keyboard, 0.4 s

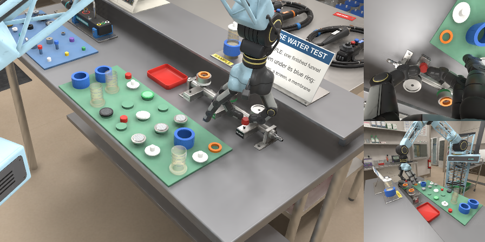R 200 698 936, 0 100 0, -94 0 34, 14, tips 0 -22 158, 30 100 173, 0 16 160, -30 100 173. Camera 1626, 2 60 80, 100 -4 0

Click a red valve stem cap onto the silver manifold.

> a1 f4 s1 x14
